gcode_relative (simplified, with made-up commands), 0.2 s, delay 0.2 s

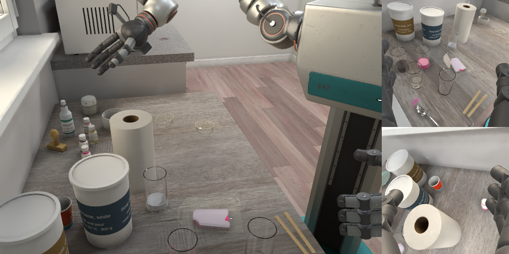R 520 -528 319, 87 -7 -48, -23 -93 -29, 109, tips 0 -65 145, 23 62 147, 0 62 147, -23 62 147. L 573 111 286, 14 -96 -25, -99 -15 3, 126, tips 0 76 145, 23 -74 147, 0 -74 147, -23 -74 147. Base. Camera 1011 156 583, -68 -55 -49, -63 78 0

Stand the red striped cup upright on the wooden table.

T1 G91 G1 X14.7 Y-2.5 Z-11.5 A-1.8 B1.8 C5.5 S82.0
T1 M100 (thumb) 0.0 4.0 -0.3
T1 M100 (index) 0.0 -6.8 -0.6
T1 M100 (middle) 0.0 -6.8 -0.6
T1 M100 (ring) 0.0 -6.8 -0.6
